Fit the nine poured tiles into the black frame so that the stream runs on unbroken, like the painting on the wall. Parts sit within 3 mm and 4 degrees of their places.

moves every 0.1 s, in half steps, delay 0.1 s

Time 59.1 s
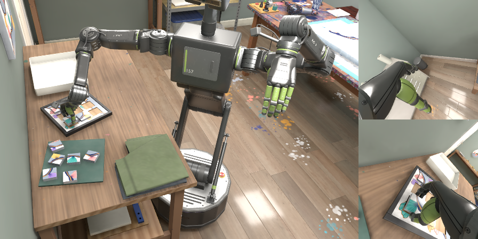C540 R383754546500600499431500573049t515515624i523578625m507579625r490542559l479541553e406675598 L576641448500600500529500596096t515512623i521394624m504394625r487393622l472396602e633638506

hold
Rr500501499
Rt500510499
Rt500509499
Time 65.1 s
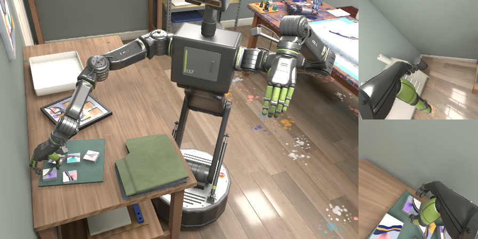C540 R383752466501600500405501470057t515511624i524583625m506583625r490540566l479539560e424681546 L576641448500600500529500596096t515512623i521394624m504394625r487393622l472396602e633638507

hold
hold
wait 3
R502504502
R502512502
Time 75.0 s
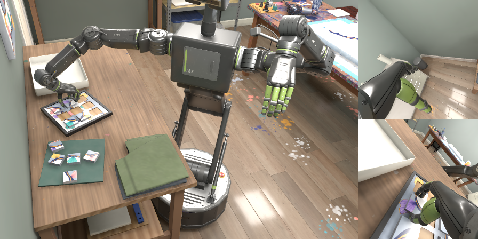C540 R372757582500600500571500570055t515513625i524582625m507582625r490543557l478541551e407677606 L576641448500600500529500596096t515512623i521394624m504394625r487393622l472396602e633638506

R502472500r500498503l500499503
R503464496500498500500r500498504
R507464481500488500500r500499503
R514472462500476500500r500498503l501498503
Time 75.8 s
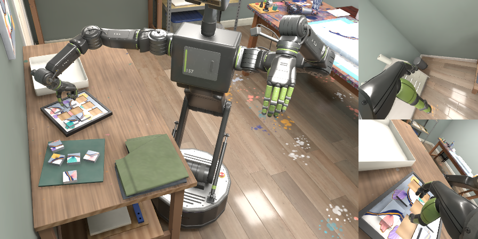C540 R375747571500600500551500586054t515512625i524581625m507581625r490539563l479538557e407676603 L576641448500600500529500596096t515512623i521394624m504394625r487393622l472396602e633638506

R527498409500442502500r500501502
R529498409500440500500
R529498409500440500500l500501501
R527498409500442500500
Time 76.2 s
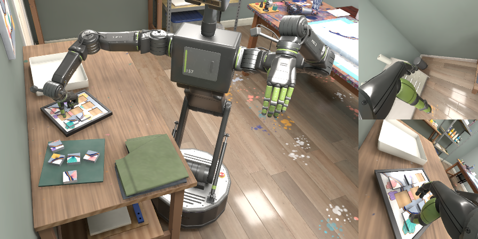C540 R380747551500600500509500600054t515512625i524581625m507581625r490540566l479538559e406675590 L576641448500600500529500596096t515512623i521394624m504394625r487393622l472396602e633638506

R527498409498442500500
R527498409498442500500
R529498409500440500500
R529498409500440500500
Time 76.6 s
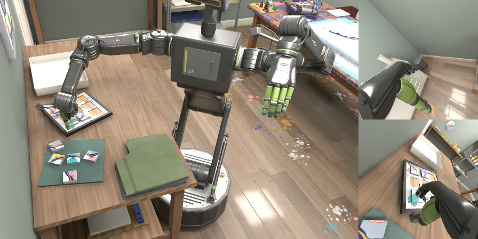C540 R386748530500600500466500594054t515512625i524581625m507581625r490540566l479539560e409676576 L576641448500600500529500596096t515512623i521394624m504394625r487393622l472396602e633638506

R527498409498440502500
R527498409498442502500
R528498407498440500500e522490447
R527498409498440500500
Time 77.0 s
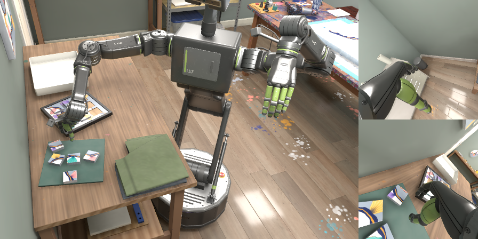C540 R391748510500600500428500570054t515512625i524581625m507581625r490540566l479539560e412675565 L576641448500600500529500596096t515512623i521394624m504394625r487393622l472396602e633638507

R527498409500440500500
R527498409500442502500
R527500413498442502500
R524500417498444500500
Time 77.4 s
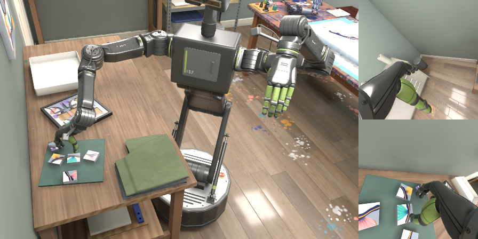C540 R397748490500600501405500532054t515512625i524581625m507581625r490540566l479539560e418674554 L576641448500600500529500596096t515512623i521394624m504394625r487393622l472396602e633639507

R521500422498450500500
R520500432498456500500
R518504444498462500500
R515506454498468500500
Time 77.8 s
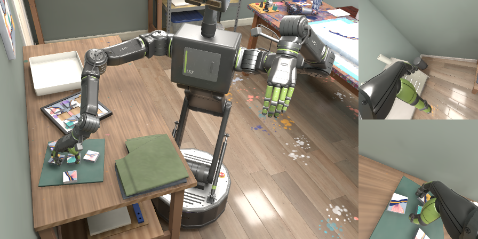C540 R401749472501600500400501494054t515512625i524581625m507581625r490540566l479539560e423675547 L577641448500600500529500596096t515512623i521394624m504394625r487393622l472396602e633639507

R509512467498478500500
R507516479498486500500
R503512490498492500500
R502504498
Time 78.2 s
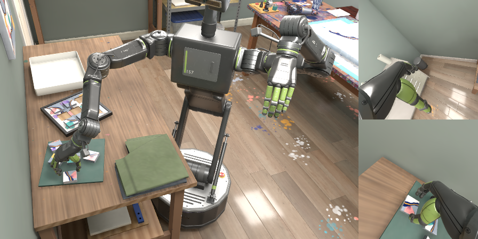C540 R404752464501600500403501476054t515512625i524581625m507581625r490540566l479539560e426677544 L577641448500600500529500596096t515512623i521394624m504394625r487393622l472396602e633639507

R500500502
hold
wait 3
R499498504
hold
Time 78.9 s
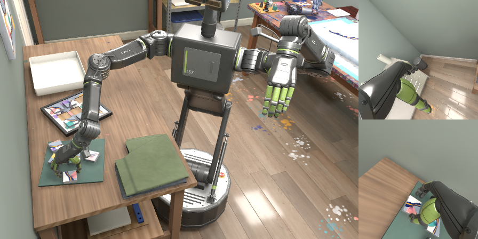C540 R404753463501600500403501475054t515512625i524581625m507581625r490540566l479539560e426678544 L577641448500600500529500596096t515512623i521394624m504394625r487393622l472396602e633639507

hold
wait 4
R500504502t500498500i500502500m500502500
R502512502
R502518502
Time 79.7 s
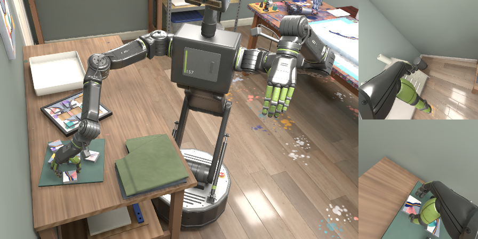C540 R404753464501600499403501475055t515512625i524582625m507581625r490540566l479539560e426678544 L577641448500600500529500596096t515512623i521394624m504394625r487393622l472396602e633639507

R500520502
R500516502
R502510502
R502504502
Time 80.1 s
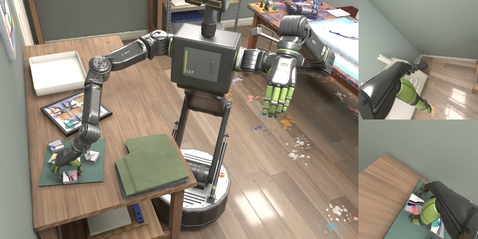C540 R404757464501600500403501475057t515511625i524583625m507583625r490540566l479539560e427681543 L577641448500600500529500596096t515512623i521394624m504394625r487393622l472396602e633639507

hold
hold
hold
Rt500505500i500495500m500495500
hold
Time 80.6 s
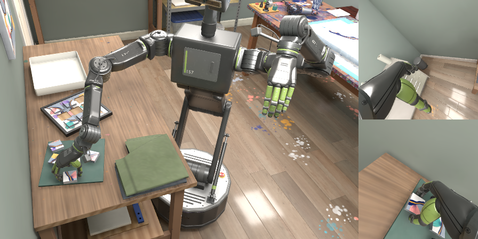C540 R404758464501600500403501475057t515511625i524583625m507583625r490540566l479539560e427681543 L577641448500600500529500596096t515512623i521394624m504394625r487393622l472396602e633639507

Rt500501500i500499500m499500500
Rt500509499i499496500m500497500r500500499l500500499
Rt501520497i499491499m500491498r500500497l500500497
Rt502528494i499486498m500487497
R500492502t501522495i499488498m500489497r500500497l501501497
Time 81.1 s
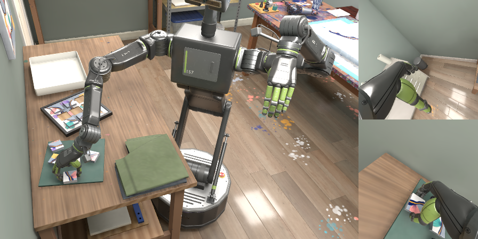C540 R404758464501600500403501475048t515516624i524579625m506579625r490540565l479539559e427681543 L577641448500600500529500596096t515512623i521394624m504394625r487393622l472396602e633639507

R500482502t501519497i499489499m499490498r500500497
R499470506500502500500t501514498i499492499m499492499l501501498
R498460512500506500500t501511498i499493499m500494499r500500497l500500498
R496460526500516500500t500508499i500495499m500495499l500500498
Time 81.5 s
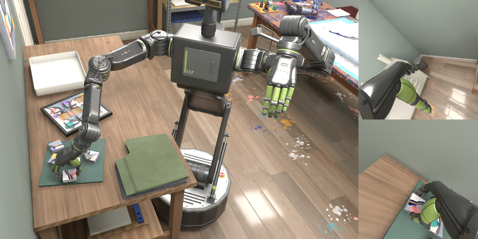C540 R404755464501600500403501475047t515516624i524578625m506579625r490540561l479540555e426679543 L577641448500600500529500596096t515512623i521394624m504394625r487393622l472396602e633639507

R492466541502528500500t500506499i500496499m500496499r500501497l500500498
R490478557502538500500t500505500i500497500m500497500r500501499l500501498
R488488567500546500500r500502500l500501500
R485496575500552500500t501508499
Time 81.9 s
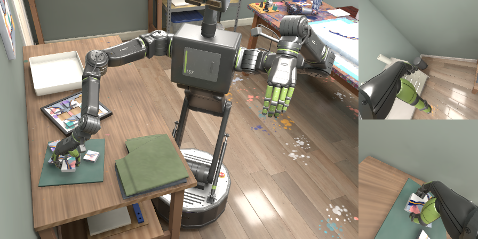C540 R402748472501600500400501494049t515515624i524578625m506579625r490541558l479541553e423675547 L577641448500600500529500596096t515512623i521394624m504394625r487393622l472396602e633639507

R484496581502556498500t501509499i500496500m500496499r499501499
R484496585502560498500l500500499
R484496585500560500500t500507499
R484498585502560500500
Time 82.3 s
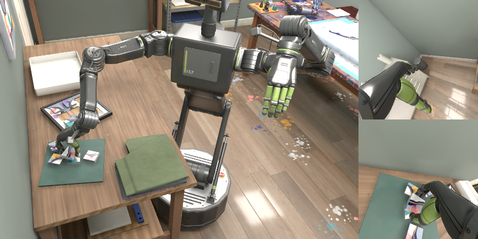C540 R399748489501600500406501535049t515515624i524578626m506579625r490542558l478541553e419675553 L577641448500600500529500596096t515512623i521394624m504394625r487393622l472396602e633639507

R484498585502558500500m500497499l501500500
R483498587502560500500t501507499i499497499r500500501
R483498587500560498500l501499501
R484498585500560498500
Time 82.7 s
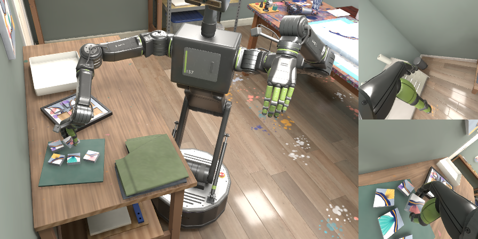C540 R395747507500600500430500572049t515515624i524578626m506579625r490542558l478541552e414676561 L576641448500600500529500596096t515512623i521394624m504394625r487393622l472396602e633639507

R483498587502560500500t500509500i500495500m500496500e482498540
R483498587502560500500t500511499m499495499r500501499l500501499
R484496585500560500500r500501498
R484496585500558500500t500510499l500501498
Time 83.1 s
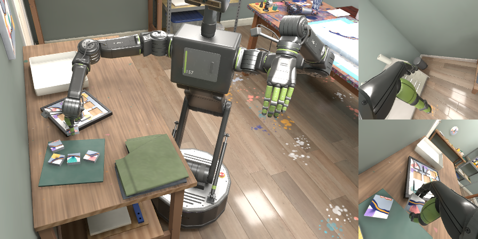C540 R392747525500600500469500595048t515515624i524578625m506579625r490542558l478541553e410676571 L576641448500600500529500596096t515512623i521394624m504394625r487393622l472396602e633639507

R484498585500558500500t500508499m500496499
R486498585500560500500t500507499i500496499
R486496585500560500500m500497499r500500501l501499501
R484496583500558500500t500507500i500497500
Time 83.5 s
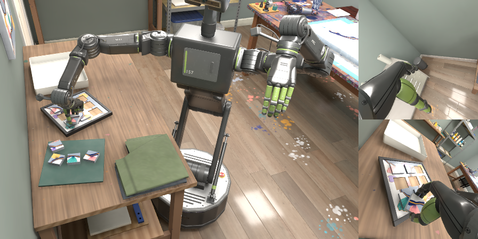C540 R389747543499600500513500599049t515515624i524578625m506578625r490543557l478542551e407676585 L576641448500600500529500596096t515512623i521394624m504394625r487393622l472396602e633639507

R484498581500556500500t501509499m500496499
R487500573500552500500t501510499i499496500
R489502563500546500500r500500499
R492508553500538500500t500508499l500501499
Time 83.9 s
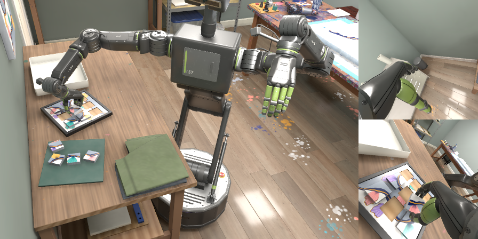C540 R385747560499600500552500585048t516515624i524579626m506579625r490543558l479541552e406677599 L576641448500600500529500596096t515512623i521394624m504394625r487393622l472396602e633639506

R493514546500530500500
R495520532500520500500
R497524518500512500500
R501518508
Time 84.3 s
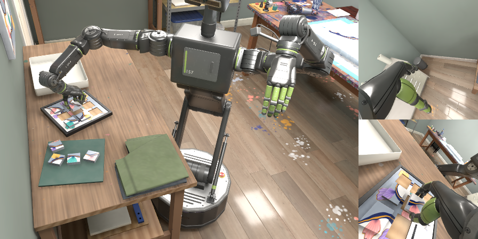C540 R383751570499600500570500571049t516515624i524579626m506578625r490542557l478542551e407677606 L576641448500600500529500596096t515512623i521394624m504394625r487393622l472396602e633639506

hold
R504498501500500500500
Re499492496
hold
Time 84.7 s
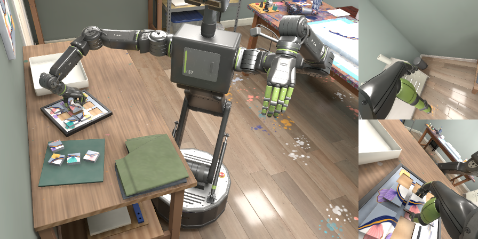C540 R383754570500600501572500569049t515515624i524579626m506578625r490542557l478542551e407677605 L576641448500600500529500596096t515512623i521394624m504394625r487393622l472396602e633639506

hold
hold
hold
hold
R504496501
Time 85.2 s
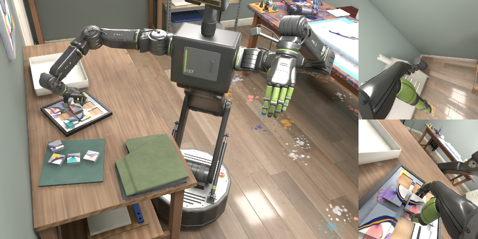C540 R383753570500600501572500569049t515515624i524579626m506578625r490542557l478542551e407676605 L576641448500600500529500596096t515512623i521394624m504394625r487393622l472396602e633638506

hold
hold
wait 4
R502504500501498508500
R504512499502498514500
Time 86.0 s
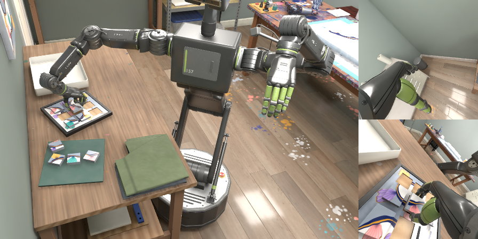C540 R383753570500600501572500569049t515515624i524579626m506578625r490542557l478542551e407676605 L576641448500600500529500596096t515512623i521394624m504394625r487393622l472396602e633638506

R504512501502500512500
R504506503
R506502503
R508500501
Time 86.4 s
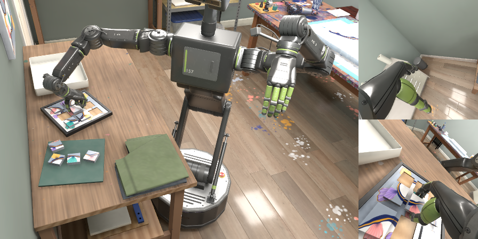C540 R384756570492600502571504570049t515515624i524579626m506578625r490542557l478542551e407677606 L576641448500600500529500596096t515512623i521394624m504394625r487393622l472396602e633638506

R506500501501500496500
R502498500499500492500
R498500500499500490500
R498502500
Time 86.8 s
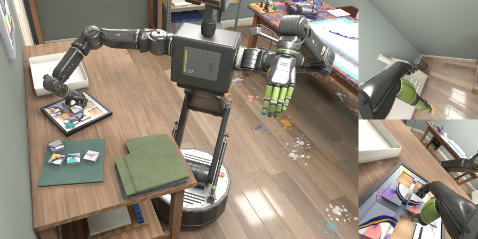C540 R384757570495600502572502570049t515515624i523578626m506578625r490542557l478542551e407677605 L576641448500600500529500596096t515512623i521394624m504394625r487393622l472396602e633638506

R500500502501498496500
hold
R502498502500500500500
hold
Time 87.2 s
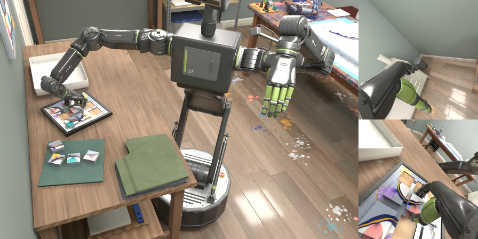C540 R384757570499600502571499570049t515515624i523578626m506578625r490542557l478542551e407677603 L576641448500600500529500596096t515512623i521394624m504394625r487393622l472396602e633638506

hold
Rt499506500i500497500m500497500
Rt500502500i500499500m500499500
Rt500499500i500501500m500501500
Rt500497500i500503500m500503500
Rt500497500i500504500m500504500
Rm500503500
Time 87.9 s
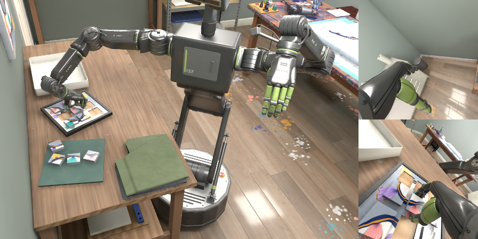C540 R384757570499600502571499570052t515513625i524580626m506580625r490542557l478542551e407677603 L576641448500600500529500596096t515512623i521394624m504394625r487393622l472396602e633638506

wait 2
Rm500501500
R502496500
R502494500
R502490500m500499500r500500502l500499501
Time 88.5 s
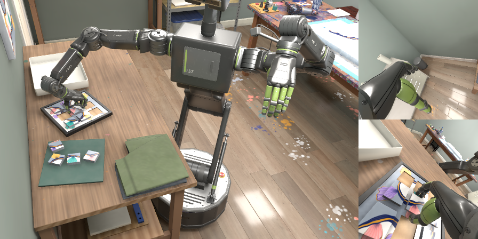C540 R384757570499600502571499570057t515511625i524583626m506583625r490542557l478542551e407677603 L576641448500600500529500596096t515512623i521394624m504394625r487393622l472396602e633638506

R502486502r500497503l500498504
R502482502r500498506l500499503
R502476500m500500501r500500504l501499506
R502468498500498500500r500499503l501499504
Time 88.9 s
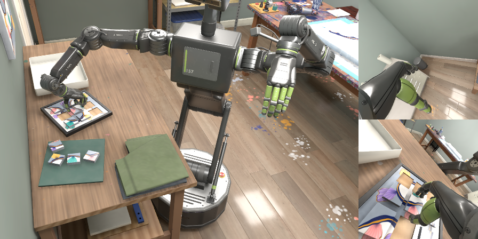C540 R384754570499600502571500570057t515511625i524583626m506582625r490540561l478540555e407677604 L576641448500600500529500596096t515512623i521394624m504394625r487393622l472396602e633638506

R503466492500494500500r500500502l501499504
R503470476500482500500r500500502
R502478458500468500500r500500502l500500501
R502486442500458500500r500500502
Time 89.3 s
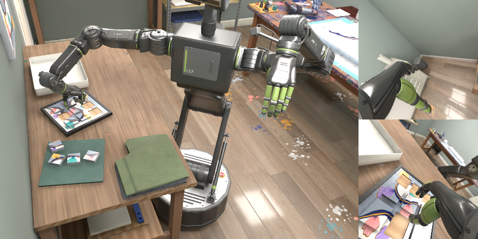C540 R384748567499600502564500577057t515511625i524583626m506582626r490540565l479539559e407676604 L576641449500600500529500596096t515512623i521394624m504394625r487393622l472396602e633638506

R503492436500452500500
R504496428500446500500
R503496424500442500500
R503498422500440498500
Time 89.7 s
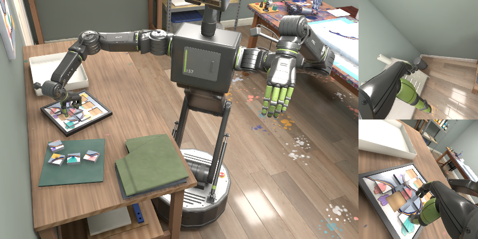C540 R384747552499600501531499595057t515511625i524583626m506582626r490540566l479539560e406677592 L576641448500600500529500596096t515512623i521394624m504394625r487393622l472396602e633638506

R503498422500440500500
R503498422500440500500e512494433
R503498424500442500500
R501498421498440500500
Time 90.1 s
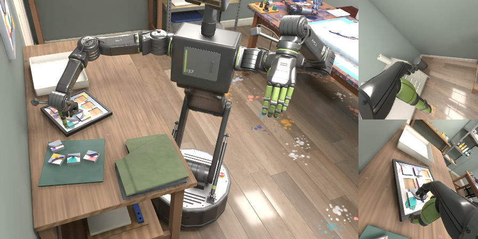C540 R384747535500600501487499599057t515511625i524583626m506582626r490540566l479539560e408676578 L576641448500600500529500596096t515512623i521394624m504394625r487393622l472396602e633638507

R501500421498440500500
R503498422498440500500
R503498422500442500500
R503498424500442502500
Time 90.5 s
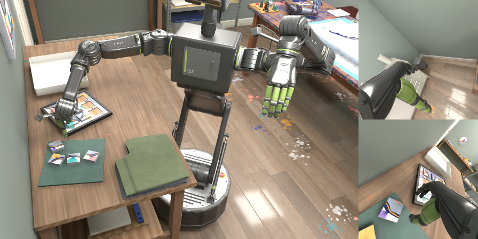C540 R384748517500600501445500584057t515511625i524583626m506582626r490540566l479539560e411676567 L576641448500600500529500596096t515512623i521394624m504394625r487393622l472396602e633638507

R503500424498440502500
R503498426498442500500
R502498430498446500500
R501500437498452500500
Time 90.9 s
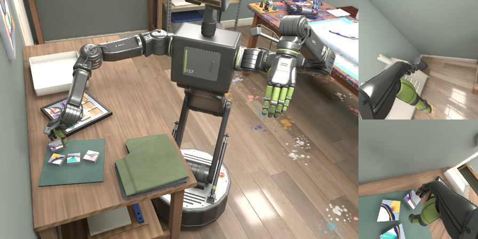C540 R384748500500600501415500553057t515511625i524583626m506582626r490540566l479539560e415676560 L576641448500600500529500596096t515512623i521394624m504394625r487393622l472396602e633638507

R502504446498458500500
R502506456498466502500
R503510466498472502500
R501514476498480500500
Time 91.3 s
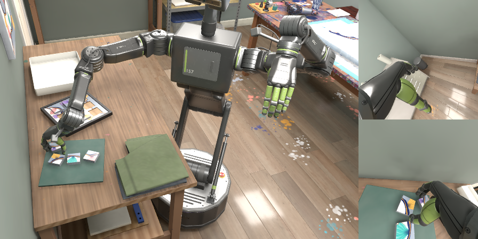C540 R384750489500600500403500526057t515511625i524583626m506582626r490540566l479539560e417676555 L576641448500600500529500596096t515512623i521394624m504394625r487393622l472396602e633638507

R500514486498488500500
R501508494
hold
hold
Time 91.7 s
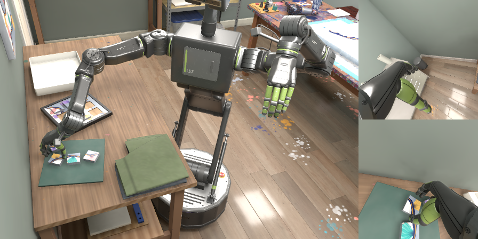C540 R384752486501600499402501518057t515511625i524583626m506582626r490540566l479539560e418678554 L576641448500600500529500596096t515512623i521394624m504394625r487393622l472396602e633638507

R502496502500500500500
hold
hold
R500498502
hold
R502498502
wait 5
R499498504
hold
